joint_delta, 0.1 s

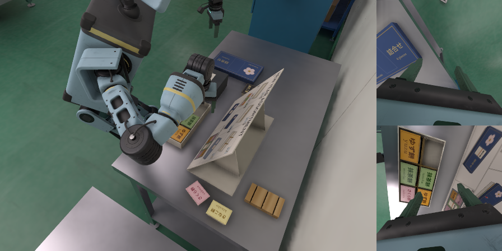R joints 121 68 -71 126 -79 104 154, 403 -308 978, 3 1 -100, 100 -7 3, 86. L joints 129 52 -86 108 98 -99 -109, 488 261 964, 0 1 -100, -25 97 1, 80. Torso joints 356. Base. Camera 361 -916 1677, 0 60 -80, 100 0 0

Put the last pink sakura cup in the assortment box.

R494605519517513515504500 B500500500
